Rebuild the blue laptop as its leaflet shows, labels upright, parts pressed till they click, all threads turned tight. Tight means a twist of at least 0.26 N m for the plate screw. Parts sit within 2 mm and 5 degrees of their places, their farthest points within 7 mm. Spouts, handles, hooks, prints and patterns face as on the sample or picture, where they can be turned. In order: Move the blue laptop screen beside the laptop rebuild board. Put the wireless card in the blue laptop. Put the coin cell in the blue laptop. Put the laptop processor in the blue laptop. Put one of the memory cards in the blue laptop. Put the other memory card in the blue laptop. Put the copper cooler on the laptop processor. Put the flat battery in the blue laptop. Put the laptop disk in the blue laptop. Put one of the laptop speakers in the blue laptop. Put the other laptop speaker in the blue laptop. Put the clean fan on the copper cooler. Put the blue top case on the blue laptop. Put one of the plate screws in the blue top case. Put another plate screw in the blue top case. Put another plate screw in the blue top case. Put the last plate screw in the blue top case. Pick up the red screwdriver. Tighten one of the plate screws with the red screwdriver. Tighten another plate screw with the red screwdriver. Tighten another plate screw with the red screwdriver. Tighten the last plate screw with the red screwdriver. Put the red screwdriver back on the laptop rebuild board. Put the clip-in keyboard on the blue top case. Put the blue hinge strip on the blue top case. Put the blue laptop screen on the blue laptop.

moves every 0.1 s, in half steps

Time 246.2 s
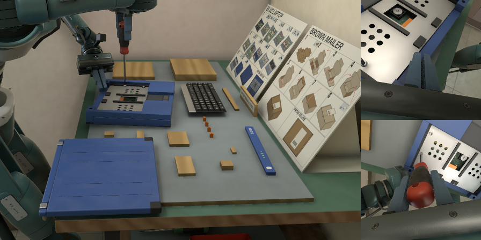C522 R459582610501600501560500420033e477536537 L444618597535556425409502459003e382555689

R502510498500548500500
R502506500500594502500
R502506500500616502500e500508504
R500506500500620500500
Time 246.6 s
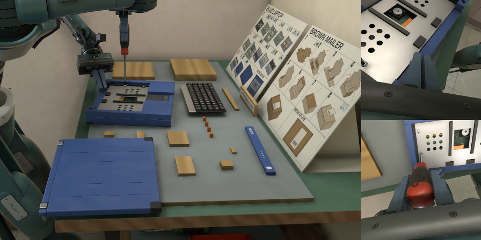C522 R459582610500600500498500400033e477536537 L444618597535557425409502459003e382555689

R500506500500620500500
R500506500500620500500
R502506500498622502500
R502506500498620502500
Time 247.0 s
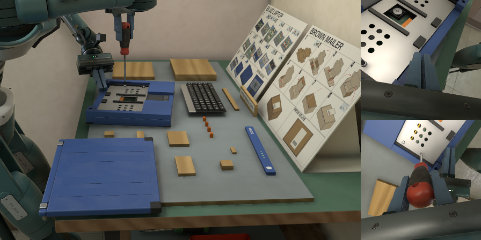C522 R459582610500600499422500438033e477536538 L444618597535556425409502459003e382554689

R500506500500620500500
R500506500500622500500
R500506500500622500500
R500506500500620502500
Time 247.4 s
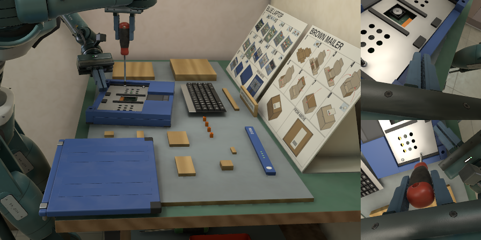C522 R459582610500600499402500521033e477535538 L444618597535556425409502459003e382554689

R500506500500622502500
R500506500500620502500
R500506500498620502500
R500506500498620500500
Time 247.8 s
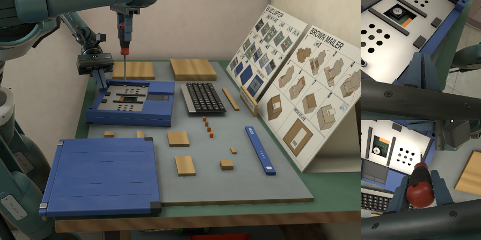C522 R459582610498600499454500589033e477533537 L444618597535556425409502459003e382554689

R498506500500622500500e502504496
R500506500500622500500
R500506500500620502500
R500506502500622502500
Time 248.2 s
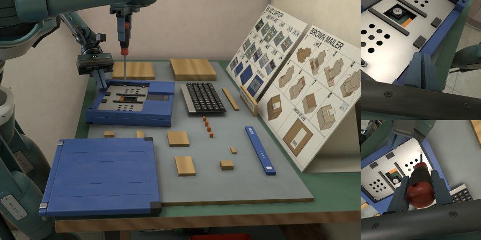C522 R459582610499600500539500592033e477533537 L444618597535556425409502459003e382554689

R500506502500620502500
R500506502500612502500
R500500500500568502500
R500492500500514502500
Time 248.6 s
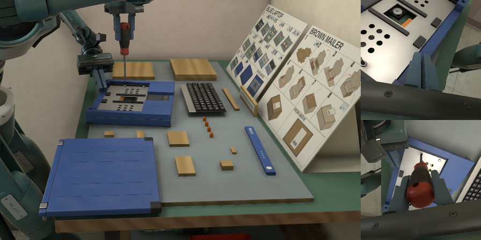C522 R459582610499600501585501552033e477531537 L444618597535556425409502459003e382554689

R500490500500452500500
R500494500500406500500
R502500500500386500500
R502500500500382500500
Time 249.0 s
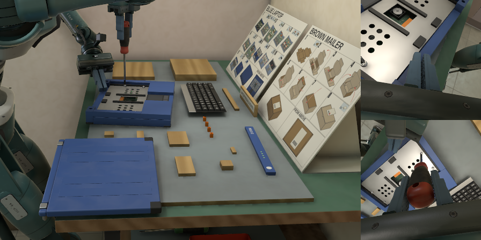C522 R459581610498600500534501594033e477532537 L444618597535556425409502459003e382554689

R500500500500382500500
R500500500500382500500
R502500502500382500500
R502500502500382500500
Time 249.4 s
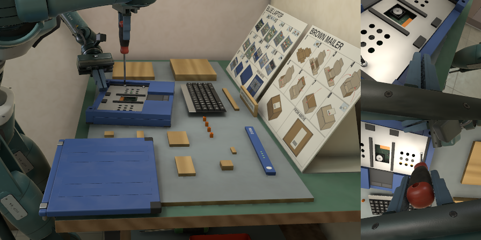C522 R459581610499600499450500587033e477533537 L444618597535556425409502459003e382554689

R500500500500382500500
R500500500500380500500
R500500500500380500500
R500500500500382502500
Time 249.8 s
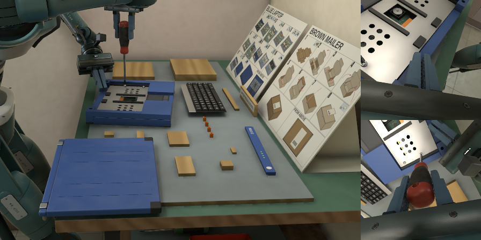C522 R459581610500600499401500517033e477534538 L444618597535556425409502459003e382554689

R502500500500382502500
R502500502500382500500
R502500502500380500500
R500500500500380500500
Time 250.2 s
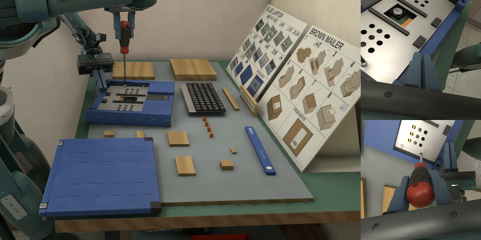C522 R459581610500600499424500435033e477534538 L444618597535556425409502459003e382554689

R500500500500382500500e502514496
R500500500500382502500
R500500502500382502500
R502498502500382500500
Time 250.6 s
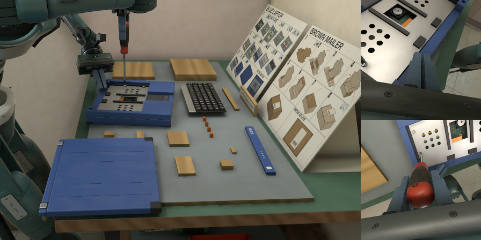C522 R459581610500600500501500400033e477536538 L444618597535556425409502459003e382554689

R502498500500380500500
R502500500500390500500
R500500500500430500500
R500500500500474500500
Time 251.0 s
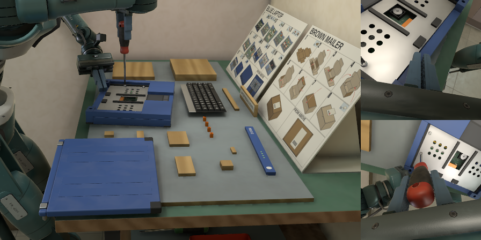C522 R459581610500600501560500420033e477536537 L444618597535556425409502459003e382554689

hold
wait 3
R502508502
R504514502500508500500
R502512500500548500500
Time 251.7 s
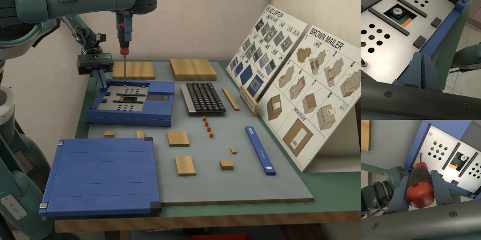C522 R459582610500600501559500419033e477537538 L444618597535556425409502459003e382554689

R502506500500592500500
R502506500500614500500
R502506500500620500500
R502506500500622500500
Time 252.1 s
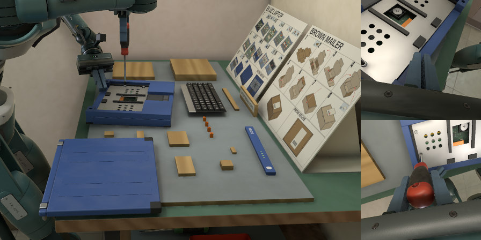C522 R459582610500600500487500401033e477536537 L444618597535556425409502459003e382554689

R502506500500622500500
R502506500500620500500
R500506500498620500500
R500506500498622500500e497504506
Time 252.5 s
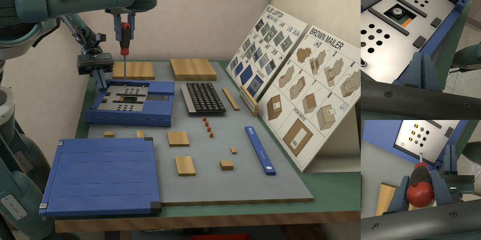C522 R459582610500600499415500447033e477536538 L444618597535556425409502459003e382554689

R500506500500620500500
R500506500500620500500
R500506500500622500500
R500506502500622500500
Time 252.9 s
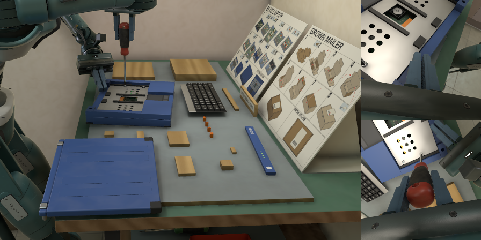C522 R459582610500600499405500532033e477536538 L444618597535556425409502459003e382555689

R500506502500620500500
R502506500500620500500
R502506500500622500500
R502506500500622500500e502508496
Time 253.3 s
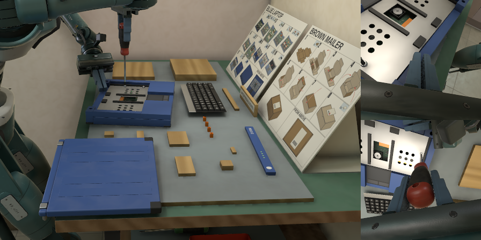C522 R459582610499600499464500593033e477534537 L444618597535556425409502459003e382555689

R500506502500620500500
R500506502500620500500
R502506502500622500500
R502506502500622500500
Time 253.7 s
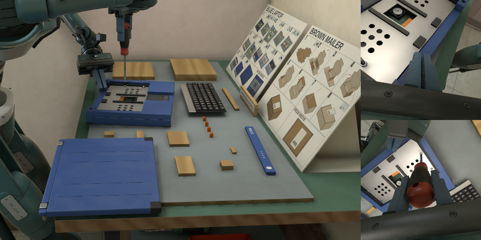C522 R459582610499600500539501592033e477534537 L444618597535556425409502459003e382554689

R502504500500612500500
R502498500500568500500
R500492500500514500500
R500490500500452500500
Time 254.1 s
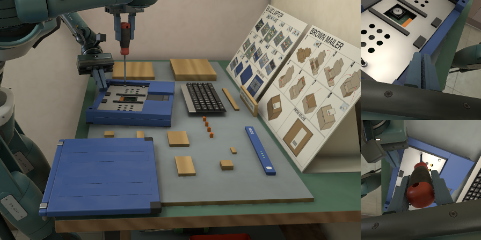C522 R459581610499600500585501553033e477533537 L444618597535556425409502459003e382554689

R500494500500406500500
R502498500500386500500
R502500502500382500500
R500500502500382500500
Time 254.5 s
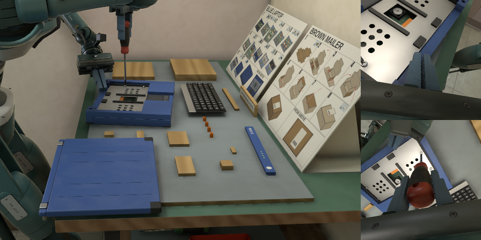C522 R459581610499600500524501597033e477534537 L444618597535556425409502459003e382554689

R500500500500382500500
R500500500500380500500
R500500500500380500500
R502500500500382500500
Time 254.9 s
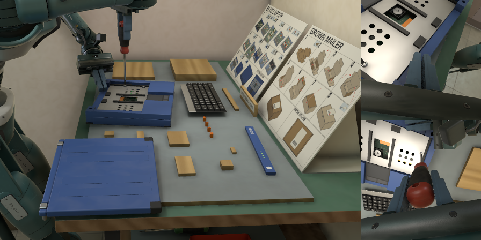C522 R459581610499600499441500581033e477534538 L444618597535556425409502459003e382554689

R502500500500382500500
R502500500500382500500
R500500500500382500500
R500500500500380502500
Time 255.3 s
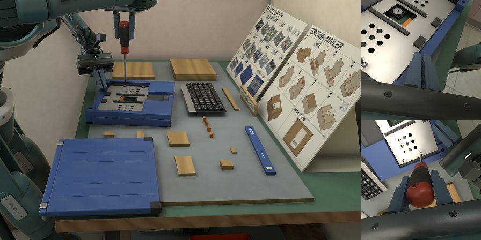C522 R459581610500600499400500507033e477535538 L444618597535556425409502459003e382554689

R500500502500380502500
R502500502500382500500
R502498500500382500500
R502498500500380500500
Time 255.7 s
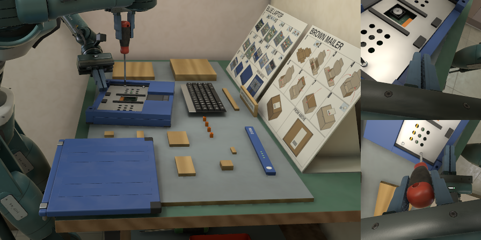C522 R459581610500600499431500428033e477535538 L444618597535556425409502459003e382554689

R500500500500380500500
R500502502500382500500
R502500502500382500500
R502500500500382500500e500508502
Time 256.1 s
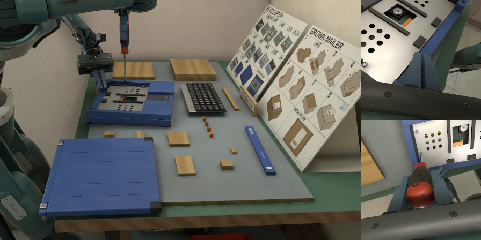C522 R459581610500600500512500401033e477536538 L444618597535556425409502459003e382554689

R500500500500390500500
R500500500500428500500
hold
hold
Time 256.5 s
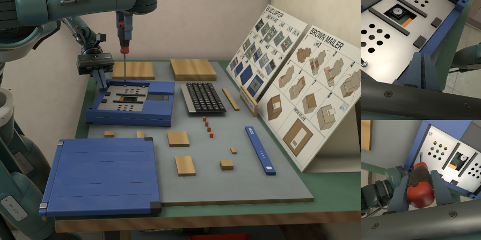C522 R459581610500600501561501420033e477537537 L444618597535556425409502459003e382555690

hold
R502508500
R500514500500508500500
R500512500500548500500
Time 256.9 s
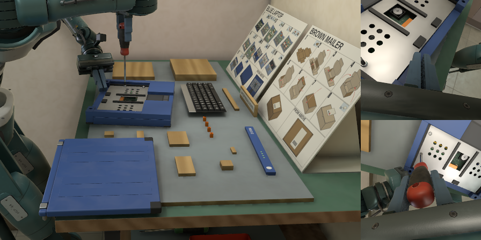C522 R459582610500600501555501417033e477538537 L444618597535556425409502459003e382555689

R500506500500592500500
R502506500500614500500
R502506500498620500500
R502506500498622500500e497504506
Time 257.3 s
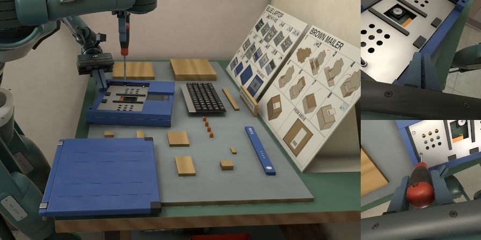C522 R459582610501600500476500403033e477537538 L444618597535556425409502459003e382555690

R500506500500622500500
R500506500500620500500
R500506500498620500500
R500506502498620500500
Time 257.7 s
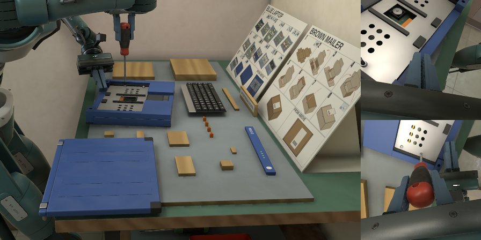C522 R459582610500600499416500447033e477537538 L444618597535556425409502459003e382555690

R500506500498622500500
R500506500500622500500e500504504
R502506500500622500500
R502506500500620500500
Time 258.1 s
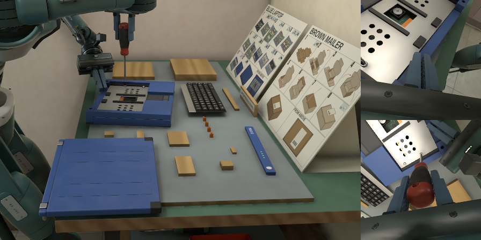C522 R459582610499600499409500542033e477537538 L444618597535556425409502459003e382555689

R502506500498620500500
R500506500498622500500
R500506500498622500500e500504502
R502506500500620500500
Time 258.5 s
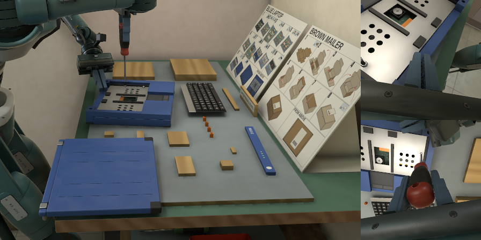C522 R459582610499600499475501597033e477536538 L444618597535556425409502459003e382555689

R502506500500620500500
R502506500498622500500
R500506500498622500500
R500506500498622500500
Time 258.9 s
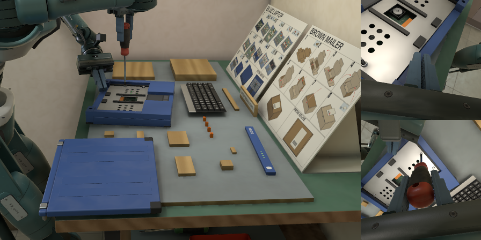C522 R459582610498600500559501581033e477536537 L444618597535556425409502459003e382555689

R502504500500612500500e502506496
R502498500500568500500
R500492500500514500500
R500490500500452500500
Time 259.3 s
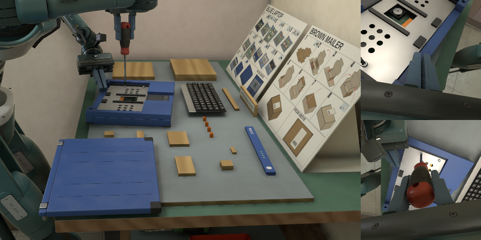C522 R459581610498600500582501557033e477536537 L445618597535556425409502459003e382554689

R500494500500406500500
R502498502500386500500
R500500502500382500500
R500500500500382500500
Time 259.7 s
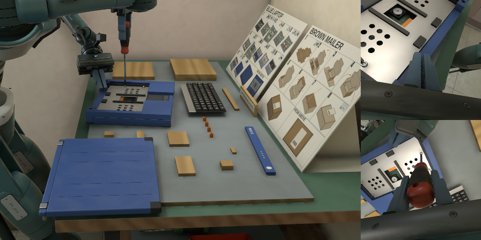C522 R459581610498600499513501599033e477536538 L444618597535556425409502459003e382554689

R500500500500382500500
R500500500500380500500
R500500502500380500500
R500500500500382500500
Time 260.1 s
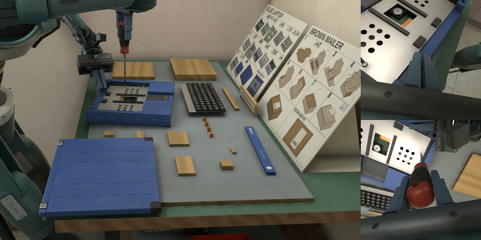C522 R459581610499600499432500574033e477536538 L444618597535556425409502459003e382554689

R500500500498382500500
R502500500498382500500
R502500500500380502500e500488496
R502498500500380502500
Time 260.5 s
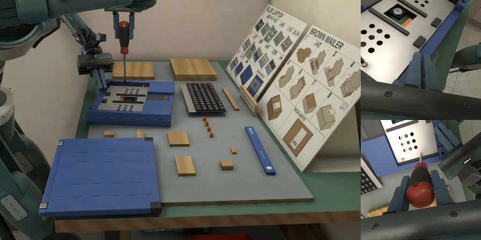C522 R459581610500600498400500495033e476535538 L444618597535556425409502459003e382554689

R502498500500382500500
R500500500500382500500
R500500500500380502500
R500500500500380502500
